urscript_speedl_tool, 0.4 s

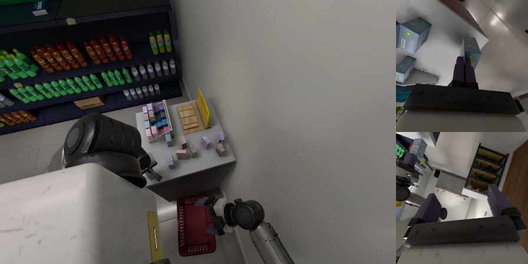R 29 653 16, -74 68 -1, 41 44 -80, 94. L -245 771 226, 0 100 0, -79 0 -62, 1. Base. Head 74 60. Camera 894, 0 87 50, 100 0 0

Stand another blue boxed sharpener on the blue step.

speedl(in_tool([0.000, 0.000, 0.000, 0.00, 0.00, 0.00]), a=5) # right
rq_move(0) # right
speedl(in_tool([-0.133, -0.092, -0.153, 0.01, 0.01, 0.21]), a=5) # left
rq_move(254) # left
set_base([0.000, 0.000, 0.000])
set_head([0.00, 0.00])
